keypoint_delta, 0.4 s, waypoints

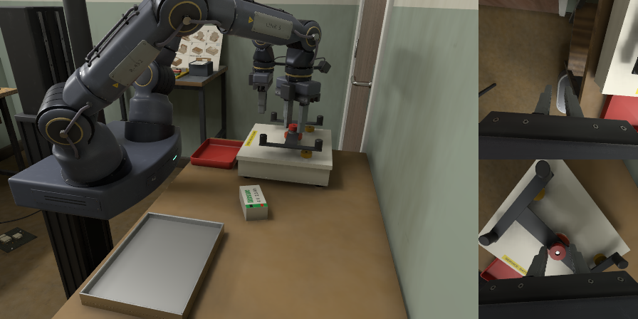R 148 291 831, 0 100 0, 62 0 -79, 37. L 79 314 1063, 0 100 0, -23 0 -97, 22. Base. Camera 1254, 0 43 90, 100 -1 0

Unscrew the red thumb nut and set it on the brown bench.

R499500500549500511452500490 L500500500 B500500500
